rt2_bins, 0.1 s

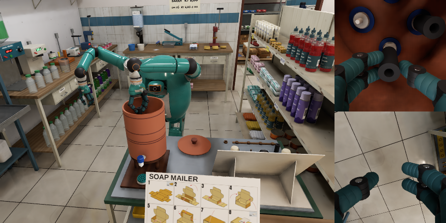R 308 -474 980, 0 0 -100, 2 100 0, 28, tips 0 -23 145, 12 22 146, -12 22 147. L 541 93 1139, 0 -1 -100, 86 -52 0, 17, tips 0 18 145, 12 -16 147, -12 -16 146. Base. Camera 1433 622 1666, -81 -34 -47, -36 93 -4

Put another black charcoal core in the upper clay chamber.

0 128 128 128 128 128 128 198 128 128 128 128 128 128 128 128 128 128 128 125 128 128 128 251 128 128 128 128 128 128 128 128 128 128 128 128
